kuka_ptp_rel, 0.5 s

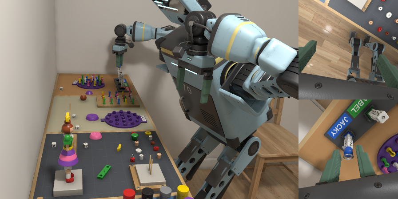R joints 115 132 -85 97 93 -90 -164, 110 -720 111, 0 0 -100, 77 64 0, 28. L joints 156 60 -88 132 126 -102 76, 321 244 280, 0 0 -100, 0 -100 0, 110. Torso joints 363. Base. Camera 892 926 576, -49 -80 -35, -86 50 8

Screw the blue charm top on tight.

R: PTP_REL {A1 0.22, A2 -0.09, A3 -0.43, A4 0.01, A5 -0.28, A6 0.08, A7 11.83}
R: GRIP(10.2)
L: PTP_REL {A1 -0.35, A2 0.09, A3 -0.22, A4 0.23, A5 -0.32, A6 0.26, A7 -0.02}
SET_torso({t1 2.4})
